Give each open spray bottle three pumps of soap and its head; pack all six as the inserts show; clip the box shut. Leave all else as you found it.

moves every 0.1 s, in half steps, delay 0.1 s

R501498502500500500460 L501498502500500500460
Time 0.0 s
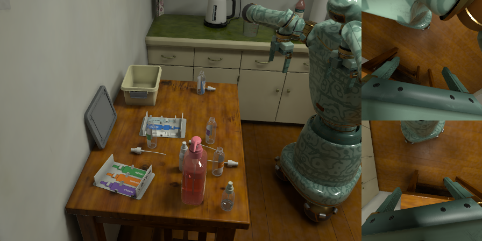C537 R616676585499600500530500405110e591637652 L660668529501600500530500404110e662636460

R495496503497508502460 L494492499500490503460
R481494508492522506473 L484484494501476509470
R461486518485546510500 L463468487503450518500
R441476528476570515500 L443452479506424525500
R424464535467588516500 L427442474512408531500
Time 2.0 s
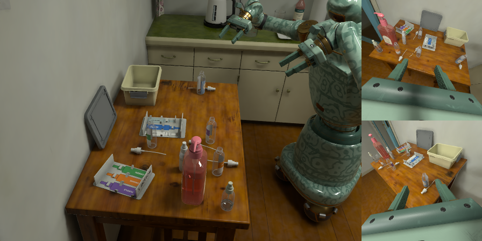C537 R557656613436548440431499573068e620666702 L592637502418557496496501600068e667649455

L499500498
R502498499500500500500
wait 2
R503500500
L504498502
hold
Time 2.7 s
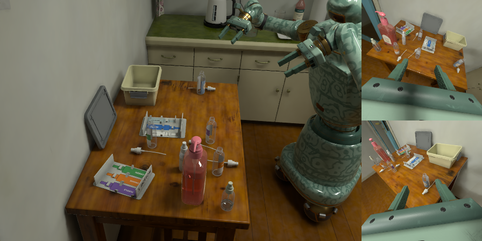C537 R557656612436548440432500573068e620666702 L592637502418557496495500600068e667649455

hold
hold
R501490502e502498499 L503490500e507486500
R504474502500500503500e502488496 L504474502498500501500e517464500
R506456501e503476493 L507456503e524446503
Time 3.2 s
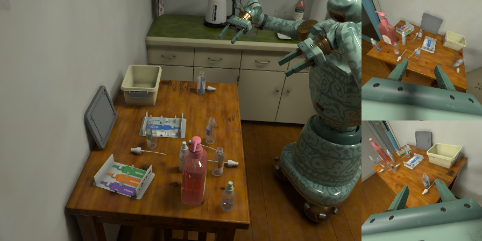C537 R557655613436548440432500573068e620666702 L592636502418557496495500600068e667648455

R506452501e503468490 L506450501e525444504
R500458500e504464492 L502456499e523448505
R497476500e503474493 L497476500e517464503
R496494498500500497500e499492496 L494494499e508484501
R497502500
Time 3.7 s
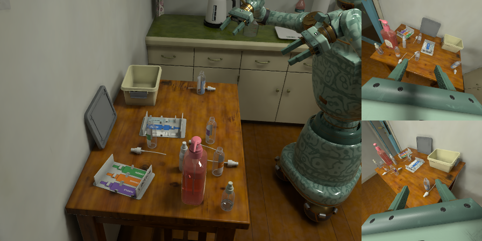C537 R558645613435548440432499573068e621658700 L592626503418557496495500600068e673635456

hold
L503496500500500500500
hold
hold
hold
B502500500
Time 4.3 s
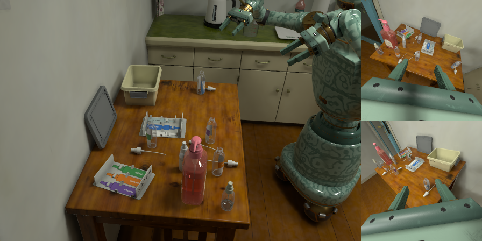C537 R557646613436548440432500573068e620658700 L592626502418557496495500600068e673634456

B504500501
L500500500 B505501501
B506501502
B507501502
B509501502
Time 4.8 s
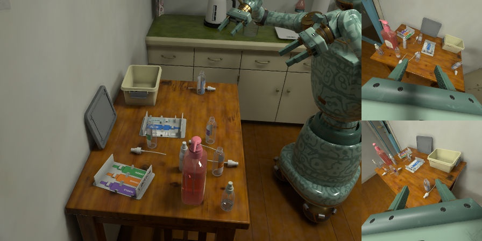C537 R555646611436548440431500573068e618658699 L590626501418557495495500600068e672634455

R500500500 B510501502
B511501503
B512501503
B514501503
B515501503
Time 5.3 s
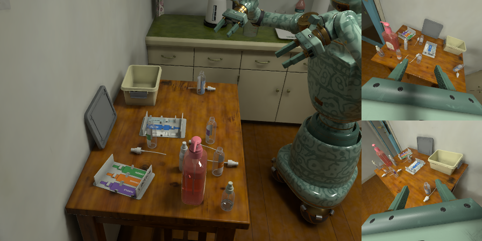C537 R550646607437548439431500572068e612658696 L586626497418557495494500600068e668634453

B516502504
B517502504
B518502504
B518502505
B519502505
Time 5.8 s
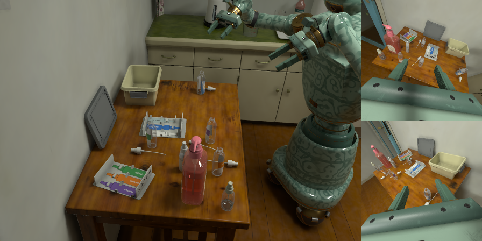C537 R540646601438548438430500571068e601658690 L578626491418557493492500600068e661634448

B521502505
B522502505
B522502505
B522502505
B523503506
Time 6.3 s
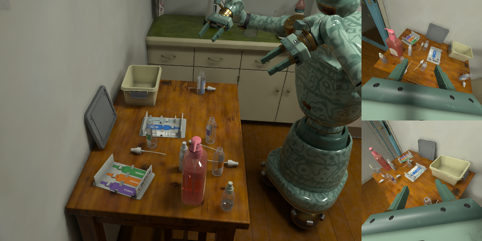C537 R531646594439548437428500570068e591658684 L571626485418557492490500600068e655634443

B524503506
B525502506
B525502506
B525503506
B525503506
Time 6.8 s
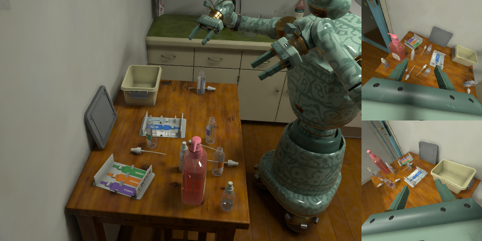C537 R518646584440548436427500568068e575658675 L560626476419557490488500599068e645634435

B526502506
B526502506
B526503506
B526503506
B526503506
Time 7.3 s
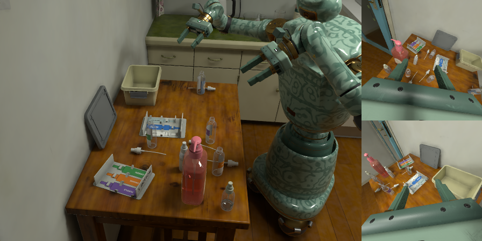C537 R507646574442548435425500567068e563658668 L552626468419557488486500599068e637634430

B525503506
B525502506
B525502506
B525502506
B524503506
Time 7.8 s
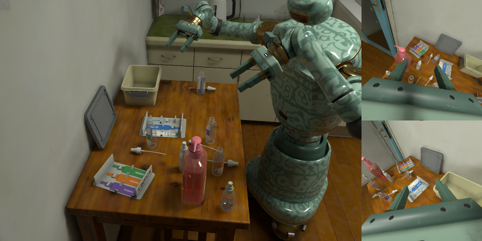C537 R494646564443548433424500565068e547658658 L541626458419557486484500599068e627634421

B524503506
B523503505
B523502505
B522502505
B521502505
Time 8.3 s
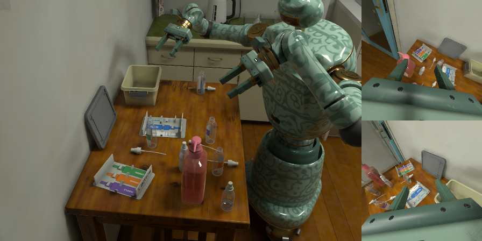C537 R484646555444548432423500563068e537658651 L534626450419557485482500598068e621634416

B520502505
B519502505
B518502505
B517502504
B517501504
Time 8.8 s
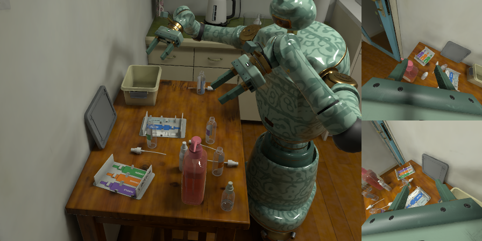C537 R476646547446548431422500562068e526658643 L527626443420557484480500598068e615634410

B515501503
B514501503
B513502503
B512502503
B511501503
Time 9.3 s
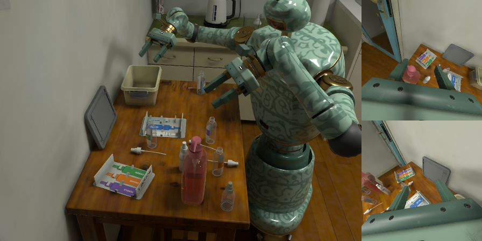C537 R469646541446548431421500561068e518658638 L522626438420557483479500598068e609634406

B509501502
B508501502
B507501502
B505500502
B504500501
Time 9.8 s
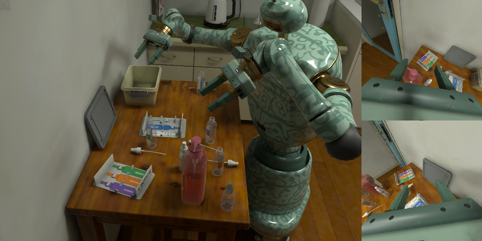C537 R466646537447548430420500560068e514658634 L519626434420557482478500598068e607634403

hold
hold
hold
hold
hold
hold
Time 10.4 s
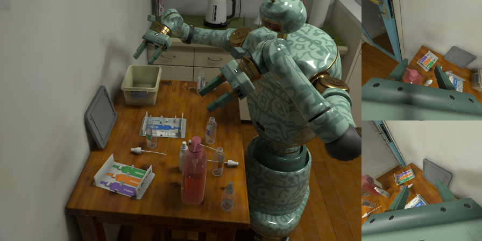C537 R465646537447548430420500560068e513658633 L518626434420557482478500598068e606634402

L508516494500508500478
L517536486500520497500
L530566473500536497500
L540590464500548497500
L550604459502556499500
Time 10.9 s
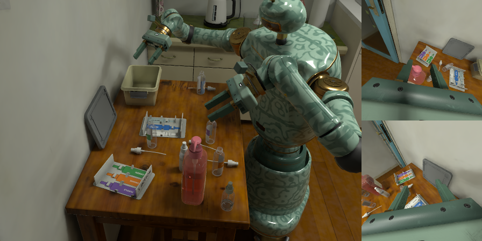C537 R465646537447548430420500560068e513658633 L522636430419559497496500600046e614642400

L554606459503560500500
L556602458503560505500
L556598458505558507500
L554594459504556509500
L552586463505552511500
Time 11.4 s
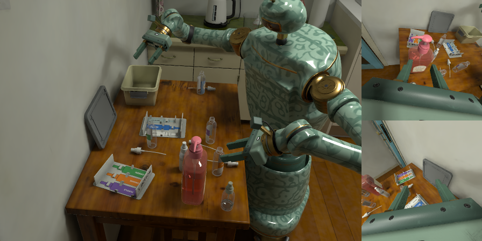C537 R465646537447548430420500560068e513658633 L538666418428555543551499586046e647653401

L542566473505540511500
L530542483503526508500
L515520494501514504500
hold
hold
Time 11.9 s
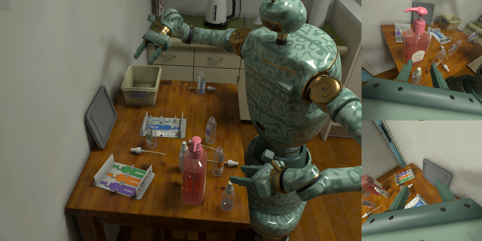C537 R465646537447548430420500560068e513658633 L544676413436549559568500574046e649654402

L500500500
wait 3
L501506502
L500516503
L495534506
L491548509
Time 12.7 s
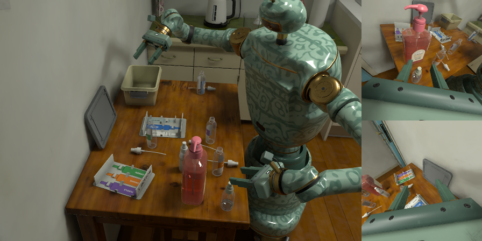C537 R465646537447548430420500560068e513658633 L544678413436550559568500574046e649655402

L488558511
L485562513
L487558512
L490544510
L495528506e494504499
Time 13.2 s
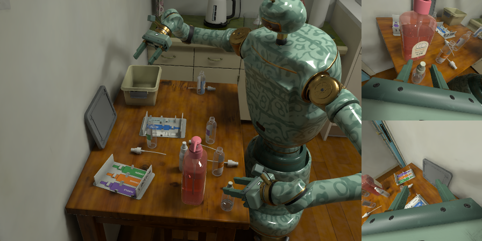C537 R465646537447548430420500560068e512658633 L541694416436550559568500574046e645662402

L498514504
L498504501
hold
hold
hold
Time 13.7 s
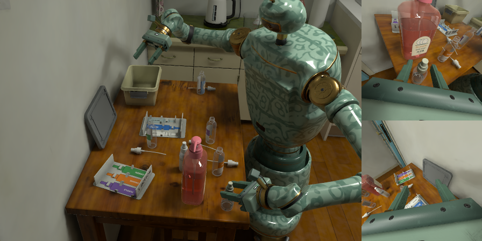C537 R465646537447548430420500560068e512658633 L540697417436550559568500574046e645662402

L501498502500500500475
hold
hold
hold
hold
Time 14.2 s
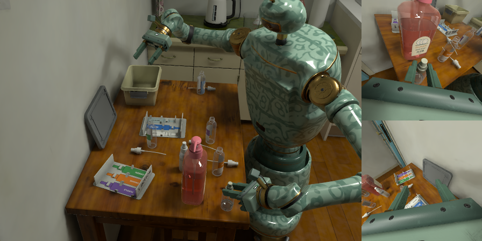C537 R465646537447548430420500560068e512658633 L540697417436550559568500574025e645662402

L502498499500500500495
L502492499
L501482502
L503460505498500501500
L506430508
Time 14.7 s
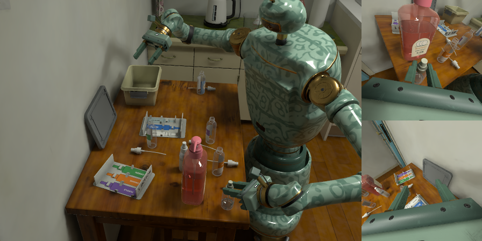C537 R465646537447548430420500560068e512658633 L540694417436550559568500574025e645661402

L507404517495504503500
L505388528491506504500
L499386543486508508500
L486390557483510510500
L471402573478514514500
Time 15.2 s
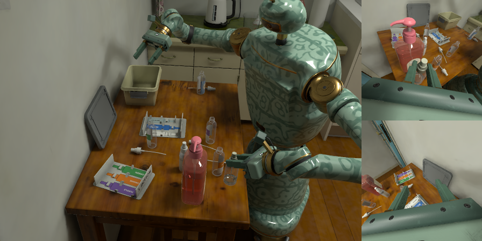C537 R465646537447548430420500560068e512658633 L540669424436552557570509570025e646654401

L456418583473516514500
L446436593470518517500
L438452599468518518500
L434468604467520519500
L431482606464522518500
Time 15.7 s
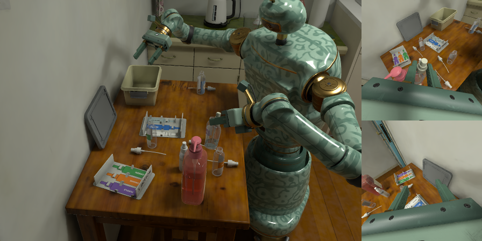C537 R465646537447548430420500561068e512658633 L527651447438558552577535553025e624655399

L431494606462524520500
L430504604461526518500
L430514604461528518500
L430522604460530519500
L432532605458532517500
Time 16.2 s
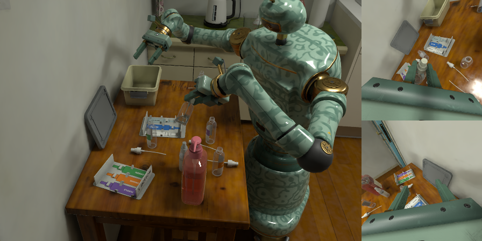C537 R465646537447548430420500561068e512658633 L508651475439565545578560517025e593649406

L434538604456534517500
L439546603454536518500
L442554601451540518500
L449564598450544516500
L457572595447548516500
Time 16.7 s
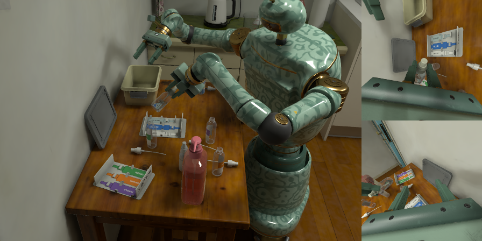C537 R465646537447548430420500561068e512658633 L492663502442573536564568465025e569642425

L468582592443554516500
L478590587439560514500
L494598578435566512500
L511602563435568509500
L521590546444562508500
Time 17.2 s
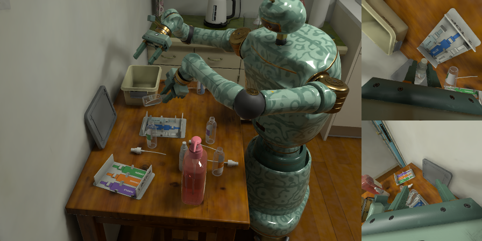C537 R465646537447548430420500561068e512658633 L486688526449583521516533407025e553637453

L521566529461546504500
L516538516477528502500
L509516506490512500500
hold
hold
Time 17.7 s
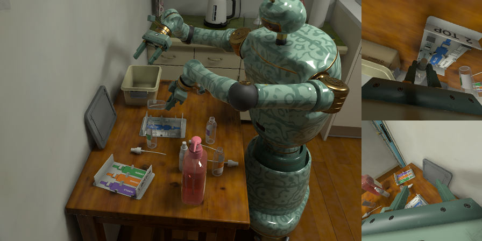C537 R465646537447548430420500560068e512658633 L490698530451586515493514401025e551637460

hold
hold
hold
hold
L500510500
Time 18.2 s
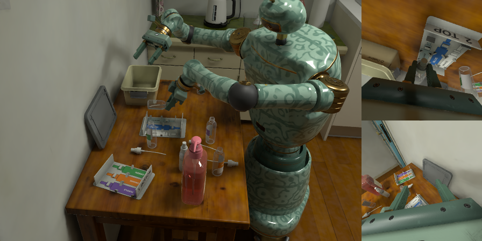C537 R465646537447548430420500560068e512658633 L490698530451586515493514401025e551637460

L500526500
L498546501500502500500
L498558501e497544502
L500556500
L502546499
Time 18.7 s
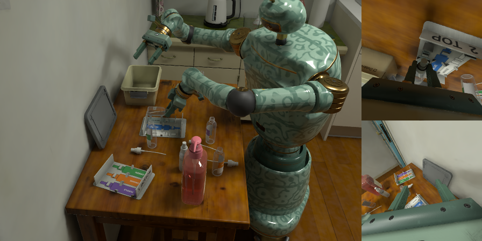C537 R465646537447548430420500560068e512658633 L489708530452586516492514401025e551643460

L502528499
L501514502
L500504500
hold
hold
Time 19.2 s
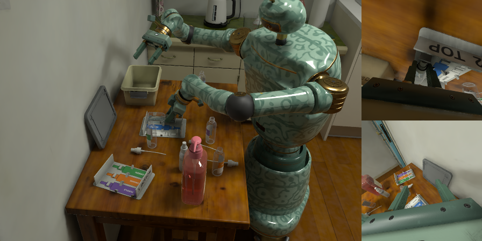C537 R465646537447548430420500560068e512659633 L489714530452586516492514401025e551648461

hold
R503498500500500500478 L501498502500500500510
L501498502500500500506
hold
R500498500
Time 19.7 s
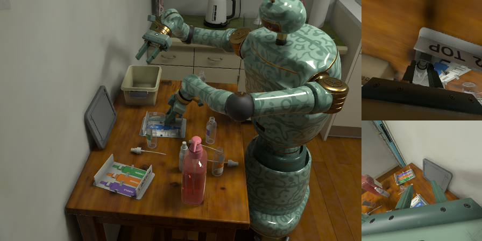C537 R465646537447548430420500560046e512658633 L489714530452586516492514401031e551648461

R501500494 L502492499
R504502485 L504480499
R507504468 L507460495500498500500
R513506449 L511440492503494500500
R523506432 L519430474509482499500
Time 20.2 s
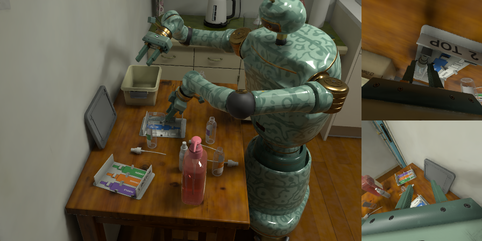C537 R466647530447548430420500560046e509660628 L490706529451586516494515401031e551643459

R533504422500498500500 L530432449518466497500
R543502420 L540438425528448497500
R552498421498496501500 L547444407536432496500e542492401
R560496425498496501500 L550450398541426495500e551502399
R566496431498494501500 L550452395541424495500e558504402
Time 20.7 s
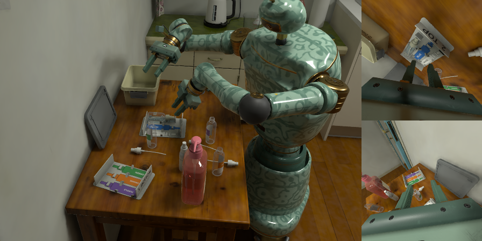C537 R476647512448547429419500559046e501661614 L499692513447584514534535413031e557637443

R572496432498492501500 L551450397542424497500
R571498434497490500500 L553450396545424497500
R573500438497488500500 L552450394546424499500
R575506439496486501500e491492443 L552452394546426499500
R573516438496482501500e493496453 L553450396547426501500
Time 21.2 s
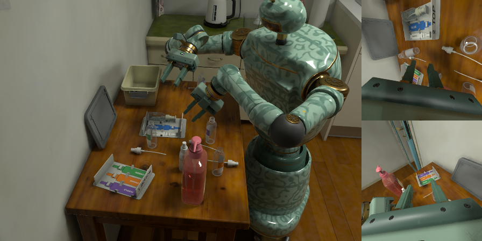C537 R496648493455546423414501551046e495659593 L514677483441580508578559479031e580639415

R569526438494476502500e500516456 L553450396549426499500
R561538441492472503500 L552450394550428501500
R552552446490470503500 L552452394551428503500
R536562450490468503500 L553450396551428503500
R521572458488468504500 L553450396552430504500
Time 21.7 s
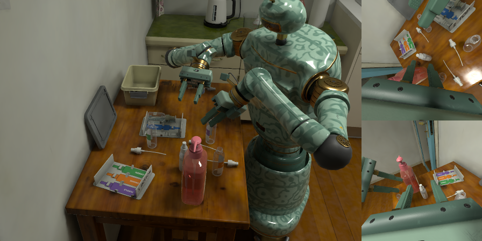C537 R510657479472540413405502531046e496667585 L526665458436577504568555548031e601643403

R504578465487468502500 L551450397552432504500
R493582473487468502500 L553450396553432506500
R483578480488472504500 L551450397553434506500
R480570485488476504500 L549452401553436506500
R480556490490482503500 L544458417546446506500
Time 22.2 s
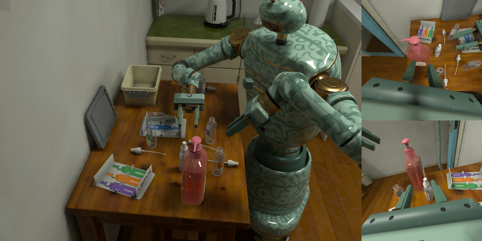C537 R509679470499529404400501502046e505686592 L541651429431572499515516598031e635645399

R484536494494488502500 L531470441531462505500
R492520499496492501500 L517482466517478503500
hold
R500500500500500500500
L501498502500500500500
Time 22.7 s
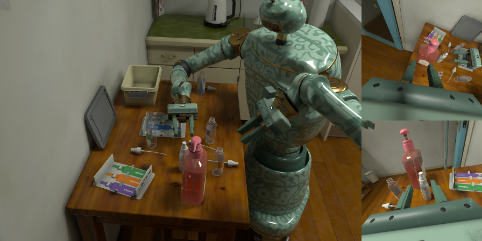C537 R507685470504526403400500495046e505686594 L545647421429571497496500600031e642644400

R501498502
hold
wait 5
R503498500
hold
hold
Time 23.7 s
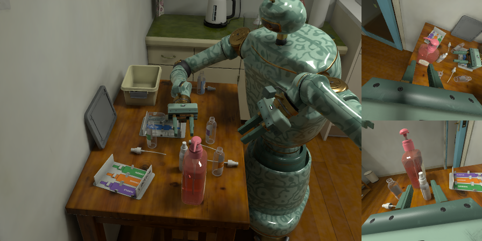C537 R507685470504526403400500496046e505686594 L545647421429571497496500600031e642644400

R500498500
hold
R500502490
R503506476
R503514459
R503524446
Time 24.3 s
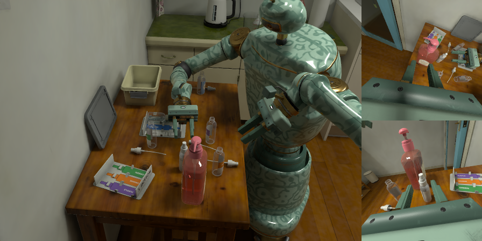C537 R507685466504526403400500496046e505687591 L545647421429571497496500600031e642644400

R502528447
R496500505500500500500
hold
R499490506
hold
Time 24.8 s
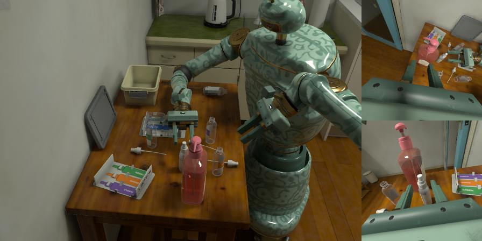C537 R507687462504526403400500496046e506689586 L545647421429571497496500600031e642644400

hold
hold
hold
hold
hold
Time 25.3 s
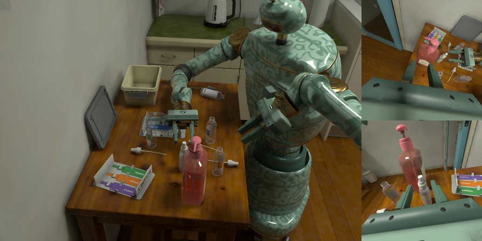C537 R507687462504526403400499496046e506688586 L545647421429571497496500600031e642644400

hold
hold
hold
hold
hold
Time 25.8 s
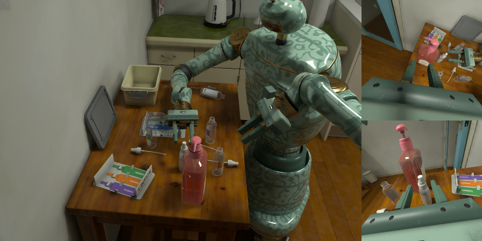C537 R507687462504526403400499496046e506688586 L545647421429571497496500600031e642644400

hold
hold
hold
hold
hold
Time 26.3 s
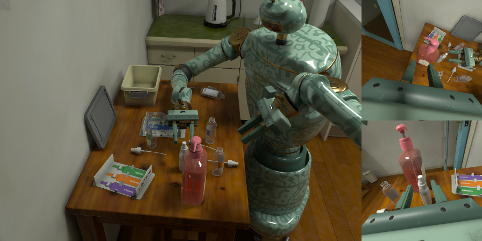C537 R507687462504526403400499496046e506688586 L545647421429571497496500600031e642644400

hold
hold
hold
hold
hold
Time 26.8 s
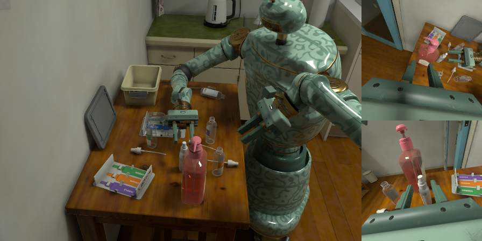C537 R507687462504526403400499496046e506688586 L545647421429571497496500600031e642644400

hold
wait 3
R501504492
R502512482
R502518472
R501518470
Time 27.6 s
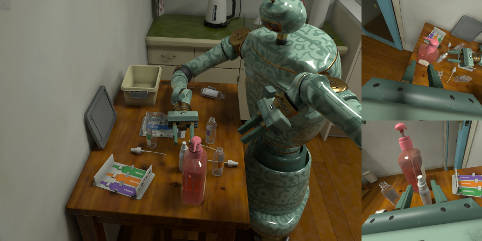C537 R507688460504526403400499496046e506689585 L545647421429571497496500600031e642644400

R503514476
R501508487
R501502494500502497500
hold
R501498502500500500500
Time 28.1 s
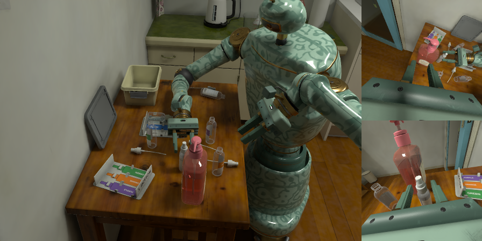C537 R507691455504526403400500496046e507690580 L545647421429571497496500600031e642644400

hold
hold
R500500500500500500475
hold
hold
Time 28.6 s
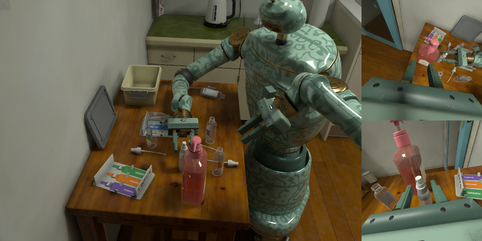C537 R507691455504526403400500496038e507690580 L545647421429571497496500600031e642644400

hold
hold
R501498502500500500496
R501496502
R501486502
